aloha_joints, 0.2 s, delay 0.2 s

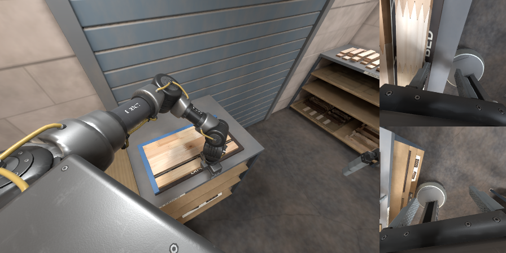R joints 120 42 -122 108 -73 18 152, 505 -331 339, 0 0 -100, 0 -100 0, 110. L joints 78 12 -119 94 -59 -14 -42, 450 113 43, 1 0 -100, -55 -84 -1, 54. Torso joints 905. Base. Head 29 49. Camera 119 37 748, 58 32 -75, 48 -88 0
[1.365, 0.209, -2.077, 1.641, -1.038, -0.244, -0.727, 0.49, 2.097, 0.731, -2.128, 1.881, -1.274, 0.309, 2.659, 1.00, 0.905, 0.000, 0.000, 0.000, 0.502, 0.847]

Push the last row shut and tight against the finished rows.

[1.362, 0.253, -2.089, 1.617, -1.010, -0.233, -0.794, 0.49, 2.096, 0.729, -2.127, 1.880, -1.274, 0.309, 2.660, 1.00, 0.905, 0.000, 0.000, 0.000, 0.502, 0.847]
